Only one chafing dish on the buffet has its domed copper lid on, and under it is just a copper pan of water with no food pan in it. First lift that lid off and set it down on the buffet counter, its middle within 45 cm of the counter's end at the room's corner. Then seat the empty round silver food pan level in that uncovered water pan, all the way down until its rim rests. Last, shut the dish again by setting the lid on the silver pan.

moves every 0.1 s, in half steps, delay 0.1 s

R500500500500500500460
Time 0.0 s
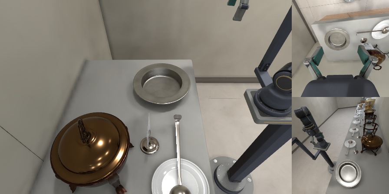C550 R571578407490599503489502401096e624533349

R495500495500498500460
R486502489502494502460
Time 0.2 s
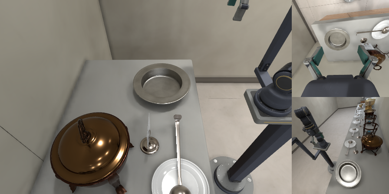C550 R571578407490599503490502401096e624533349

R471506478506486503500
R454508465507478505500
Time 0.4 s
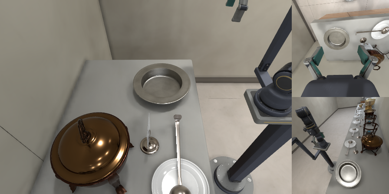C550 R568579405489599505495504400093e625533348

R439508454509472508460
R432510449511468508460
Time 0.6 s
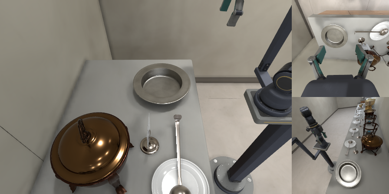C550 R561580400486599507505507400078e625533348

R429512446511466508500
R427512446509466508500
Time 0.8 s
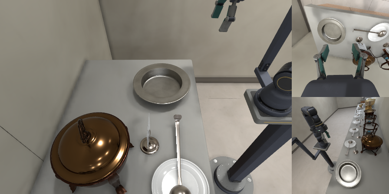C550 R553581394482598509517512402059e625533348

R427510444508466510500
R427510444510466510500
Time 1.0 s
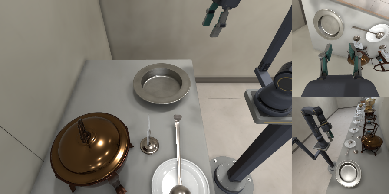C550 R545582388478597510529516406046e624533349

R427512444510466510500
R427510446510466510500
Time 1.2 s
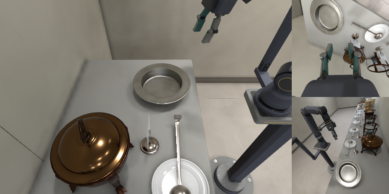C550 R539583383475596511538520410046e624532350

R427510446510466510500
R425512446510466510500
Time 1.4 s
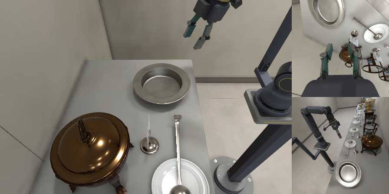C550 R529585376469595511551526418046e620532353

R425512446510466510500
R427510444511466508500
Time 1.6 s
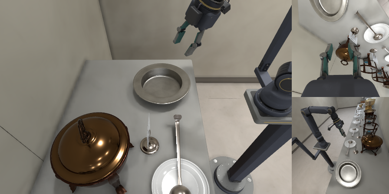C550 R521586370465593511560531426046e615531356

R427510444509466508500
R427512446508466510500
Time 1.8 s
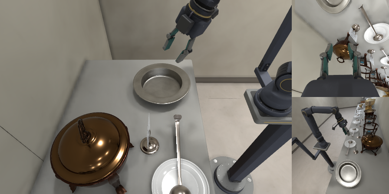C550 R513587363461592509568535436046e610531359

R427512446510466510500
R427510446510466510500
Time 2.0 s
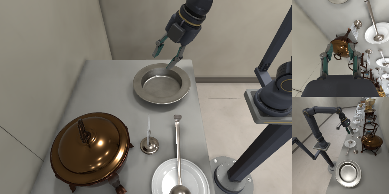C550 R505588357457590508575540447046e603532362

R425510446510466510500
R425512444511466508500
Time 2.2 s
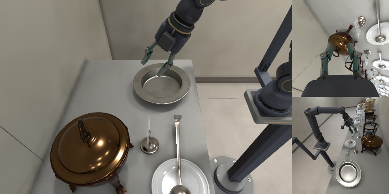C550 R497589351453588505579544459046e596534364

R425512444511466508500
R425512444510468510500
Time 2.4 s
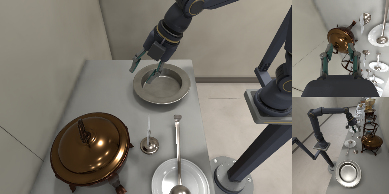C550 R489591345451587503583548471046e588536365

R421514443508468510500
R417516440509468508500
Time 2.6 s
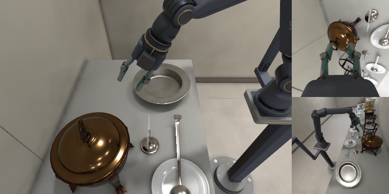C550 R480592338448585500584551483046e579540365

R417520442511470508500
R420524447510468510500e423552490
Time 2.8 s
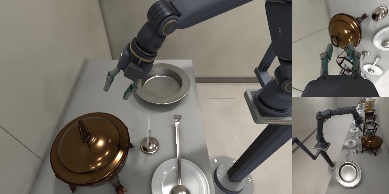C550 R471594331446584497584554495046e570545363

R429528456510466510500
R439530466510466510500
